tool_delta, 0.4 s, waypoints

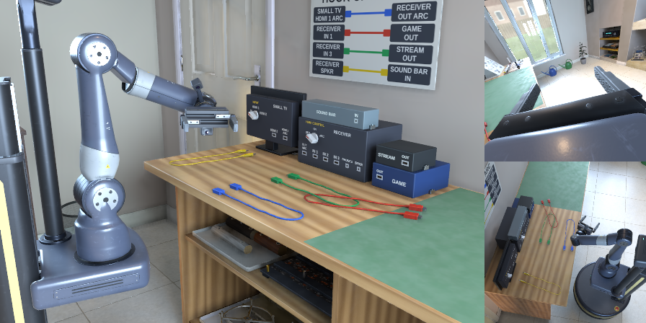R -81 241 1173, 17 7 -98, -98 -5 -18, 110. Base. Camera 478, 0 27 96, 100 1 0

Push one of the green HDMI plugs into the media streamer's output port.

R500500500500500500500 B537424501
